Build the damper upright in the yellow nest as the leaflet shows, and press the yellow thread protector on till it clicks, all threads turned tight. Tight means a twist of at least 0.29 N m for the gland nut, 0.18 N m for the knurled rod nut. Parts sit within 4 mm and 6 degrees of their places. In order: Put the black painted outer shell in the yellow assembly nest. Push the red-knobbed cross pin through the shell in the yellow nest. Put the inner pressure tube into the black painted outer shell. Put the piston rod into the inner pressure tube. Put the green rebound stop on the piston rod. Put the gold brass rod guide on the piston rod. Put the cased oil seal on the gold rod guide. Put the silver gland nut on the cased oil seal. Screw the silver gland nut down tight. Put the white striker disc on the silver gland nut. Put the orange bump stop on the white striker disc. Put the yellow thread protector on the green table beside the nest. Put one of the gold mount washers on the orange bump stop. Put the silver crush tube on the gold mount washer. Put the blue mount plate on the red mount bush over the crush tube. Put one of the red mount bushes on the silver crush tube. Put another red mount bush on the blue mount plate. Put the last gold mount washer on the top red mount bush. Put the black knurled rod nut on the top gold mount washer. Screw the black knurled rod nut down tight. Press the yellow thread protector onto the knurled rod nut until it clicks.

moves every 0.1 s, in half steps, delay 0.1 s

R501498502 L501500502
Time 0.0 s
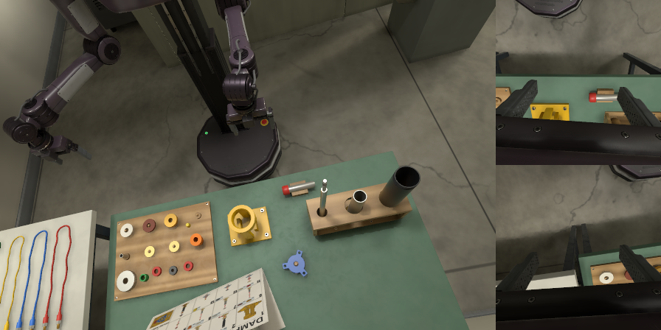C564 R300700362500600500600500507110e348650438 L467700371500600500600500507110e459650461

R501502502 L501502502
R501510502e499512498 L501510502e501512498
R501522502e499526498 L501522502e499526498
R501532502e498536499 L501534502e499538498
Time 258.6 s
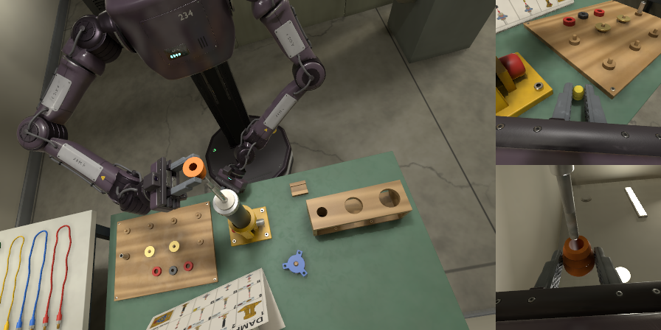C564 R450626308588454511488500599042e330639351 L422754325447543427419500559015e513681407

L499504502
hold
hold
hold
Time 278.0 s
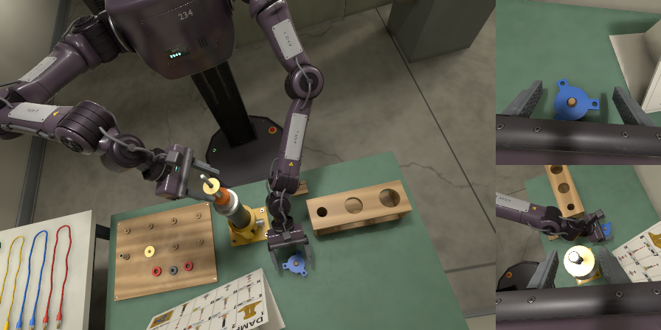C564 R451653307557582494488500401055e343603343 L488747269512565425401500485097e508667386

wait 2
R474494505e478496510
R443492509500500500473
R417496507
R401510505
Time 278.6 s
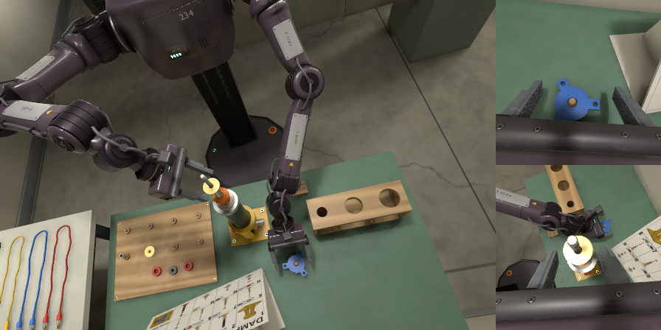C564 R445652308557582494488500401055e338602346 L488747269512565425401500485097e508667386

R402534495500502500500
R412554487500504500500
R420566481500504500500
R423568480499504502500
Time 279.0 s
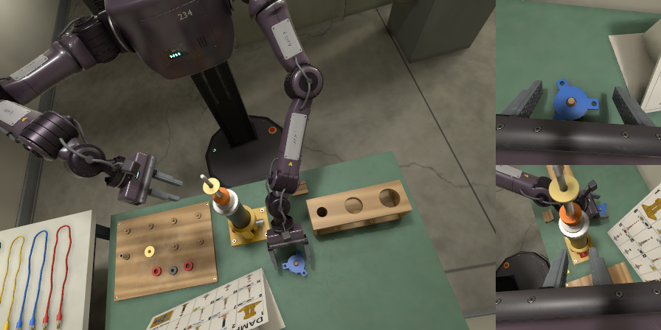C564 R424659307557582492487500401028e323608355 L488746269512565425401501485097e508667386

R423568480499504502500
R424568482500504500500
R422570482500504500500
R423568480500504500500
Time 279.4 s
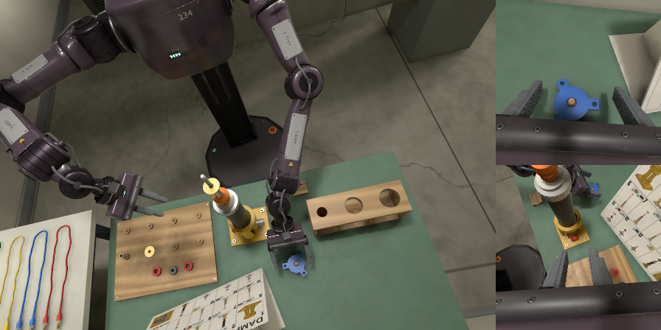C564 R406674302557582491484500401028e315615363 L488747269512565425401501485097e508667386

R422570482500504500500e484510520
R422570482500504500500
R423566480499506502500
R422568482499506502500
